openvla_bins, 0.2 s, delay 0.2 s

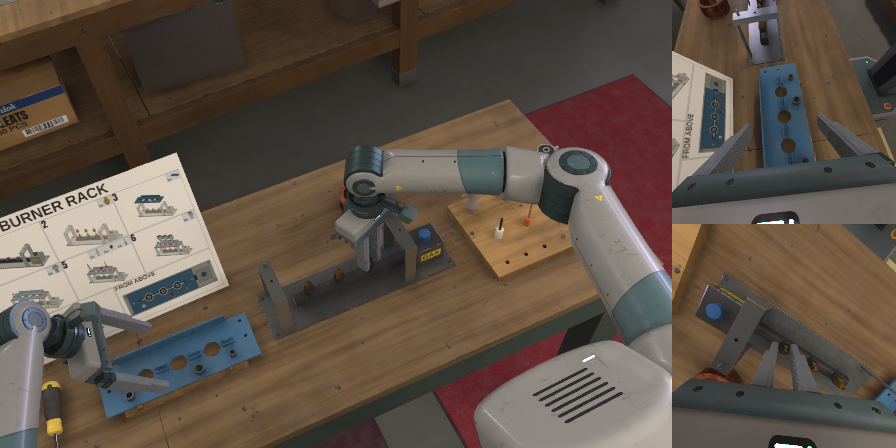R 66 70 1340, 6 62 78, -66 62 -43, 23. L -337 241 1216, 57 31 76, 40 70 -59, 120. Base. Camera 1162, -6 -62 -78

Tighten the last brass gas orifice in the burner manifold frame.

128 128 128 128 128 128 0 128 128 128 128 128 128 239 128 128 128
